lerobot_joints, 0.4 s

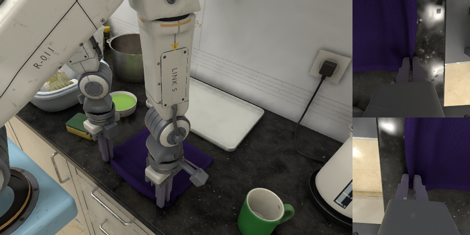R joints 23 39 137 1 3 -111, 547 -297 19, 0 0 -100, 100 -4 0, 9. L joints -45 45 116 0 19 -47, 554 -90 20, 0 0 -100, -100 4 0, 4. Torso joints 719. Camera 274 -501 561, 64 44 -64, 61 -79 7
{"right_j1.pos": 22.7, "right_j2.pos": 39.2, "right_j3.pos": 137.4, "right_j4.pos": 0.6, "right_j5.pos": 3.2, "right_j6.pos": -111.2, "right_grip.pos": 11, "left_j1.pos": -45.1, "left_j2.pos": 45.1, "left_j3.pos": 115.6, "left_j4.pos": 0.0, "left_j5.pos": 19.4, "left_j6.pos": -47.0, "left_grip.pos": 5, "t1.pos": 719.3}

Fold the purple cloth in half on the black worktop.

{"right_j1.pos": 20.9, "right_j2.pos": 30.7, "right_j3.pos": 132.3, "right_j4.pos": 0.0, "right_j5.pos": 16.8, "right_j6.pos": -108.8, "right_grip.pos": 11, "left_j1.pos": -42.1, "left_j2.pos": 39.4, "left_j3.pos": 110.9, "left_j4.pos": -0.1, "left_j5.pos": 29.8, "left_j6.pos": -49.9, "left_grip.pos": 2, "t1.pos": 719.5}
